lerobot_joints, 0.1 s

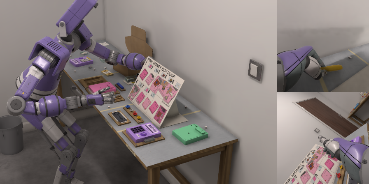R joints -1 53 -8 136 99 19 25, 420 -155 185, 50 86 7, 86 -51 11, 0, tips 65 96 80, 23 80 105, 5 84 111, -13 78 106. L joints 67 40 -35 84 38 -51 71, 673 235 47, 29 -54 -79, -85 -53 4, 0, tips 15 -35 124, 16 -55 126, 7 -45 63, -10 -44 55. Torso joints 377. Base. Camera 1110 -1968 1122, -25 86 -44, 96 28 0
{"right_j1.pos": -0.6, "right_j2.pos": 52.6, "right_j3.pos": -7.7, "right_j4.pos": 136.4, "right_j5.pos": 99.0, "right_j6.pos": 18.6, "right_j7.pos": 25.2, "right_grip.pos": 0, "right_thumb_x.pos": 64.7, "right_thumb_y.pos": 95.8, "right_thumb_z.pos": 79.9, "right_index_x.pos": 22.9, "right_index_y.pos": 80.0, "right_index_z.pos": 104.8, "right_middle_x.pos": 5.1, "right_middle_y.pos": 84.4, "right_middle_z.pos": 111.1, "right_ring_x.pos": -13.1, "right_ring_y.pos": 78.1, "right_ring_z.pos": 105.8, "left_j1.pos": 67.2, "left_j2.pos": 40.0, "left_j3.pos": -34.6, "left_j4.pos": 84.3, "left_j5.pos": 37.6, "left_j6.pos": -50.7, "left_j7.pos": 71.2, "left_grip.pos": 0, "left_thumb_x.pos": 14.6, "left_thumb_y.pos": -35.1, "left_thumb_z.pos": 123.7, "left_index_x.pos": 16.1, "left_index_y.pos": -55.4, "left_index_z.pos": 125.5, "left_middle_x.pos": 6.7, "left_middle_y.pos": -45.5, "left_middle_z.pos": 62.6, "left_ring_x.pos": -9.9, "left_ring_y.pos": -43.7, "left_ring_z.pos": 55.5, "t1.pos": 377.1, "forward.pos": 0.0, "left.pos": 0.0, "turn_left.pos": 0.0}

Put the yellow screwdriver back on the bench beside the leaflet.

{"right_j1.pos": -0.6, "right_j2.pos": 52.6, "right_j3.pos": -7.7, "right_j4.pos": 136.4, "right_j5.pos": 98.9, "right_j6.pos": 18.6, "right_j7.pos": 25.3, "right_grip.pos": 0, "right_thumb_x.pos": 64.7, "right_thumb_y.pos": 95.9, "right_thumb_z.pos": 79.9, "right_index_x.pos": 23.1, "right_index_y.pos": 79.9, "right_index_z.pos": 105.0, "right_middle_x.pos": 5.1, "right_middle_y.pos": 84.6, "right_middle_z.pos": 111.2, "right_ring_x.pos": -13.1, "right_ring_y.pos": 78.2, "right_ring_z.pos": 105.8, "left_j1.pos": 67.4, "left_j2.pos": 37.7, "left_j3.pos": -35.2, "left_j4.pos": 81.2, "left_j5.pos": 35.9, "left_j6.pos": -48.9, "left_j7.pos": 71.1, "left_grip.pos": 0, "left_thumb_x.pos": 19.1, "left_thumb_y.pos": -61.1, "left_thumb_z.pos": 112.7, "left_index_x.pos": 22.3, "left_index_y.pos": -26.3, "left_index_z.pos": 109.9, "left_middle_x.pos": 6.6, "left_middle_y.pos": -44.7, "left_middle_z.pos": 63.4, "left_ring_x.pos": -9.9, "left_ring_y.pos": -43.7, "left_ring_z.pos": 55.5, "t1.pos": 377.1, "forward.pos": 0.0, "left.pos": 0.0, "turn_left.pos": 0.0}
